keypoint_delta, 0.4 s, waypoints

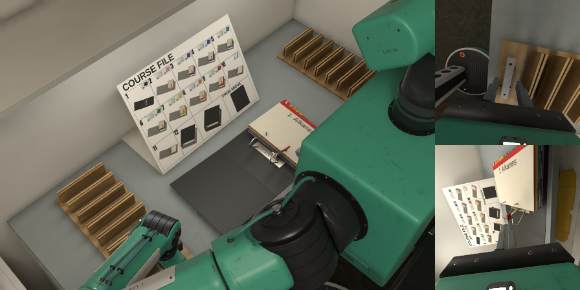R 227 1115 826, -61 50 61, 36 86 -36, 0. L -125 1192 520, 0 100 0, -69 0 73, 38. Base. Camera 2086, 0 79 61, 100 0 0

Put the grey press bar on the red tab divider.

R500500500498496502501504498 L500516500527499472475499527 B500500500
